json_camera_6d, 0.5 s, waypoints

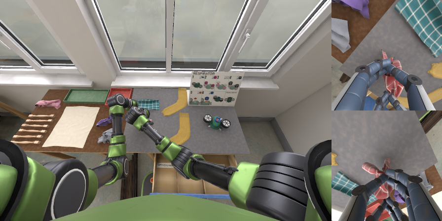R -155 88 841, -14 49 86, -60 65 -46, 0, tips 0 -6 146, 12 7 146, -12 6 148. L -227 33 877, -1 54 84, 78 -52 35, 0, tips 0 4 144, 12 1 144, -12 -6 147. Base. Head 0 57. Camera 1651, 0 -54 -84
{"right": {"position": [-0.155, 0.088, 0.841], "rotation": [0.790, 0.579, -0.202, -0.598, 0.654, -0.464], "gripper": 0.000, "thumb": [0.000, -0.006, 0.146], "index": [0.012, 0.007, 0.146], "middle": [-0.012, 0.006, 0.148]}, "left": {"position": [-0.227, 0.033, 0.877], "rotation": [-0.624, -0.661, 0.418, 0.782, -0.517, 0.349], "gripper": 0.000, "thumb": [0.000, 0.004, 0.144], "index": [0.012, 0.001, 0.144], "middle": [-0.012, -0.006, 0.147]}, "base": [0.000, 0.000, 0.000], "head": [0.002, 0.999]}

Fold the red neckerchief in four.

{"right": {"position": [-0.155, 0.082, 0.831], "rotation": [0.790, 0.579, -0.202, -0.598, 0.654, -0.463], "gripper": 0.000, "thumb": [0.000, 0.009, 0.139], "index": [0.012, -0.001, 0.143], "middle": [-0.012, -0.007, 0.142]}, "left": {"position": [-0.227, 0.025, 0.866], "rotation": [-0.624, -0.661, 0.418, 0.781, -0.516, 0.350], "gripper": 0.000, "thumb": [0.000, -0.020, 0.130], "index": [0.012, 0.015, 0.136], "middle": [-0.012, 0.016, 0.136]}, "base": [0.000, 0.000, 0.000], "head": [0.002, 0.999]}
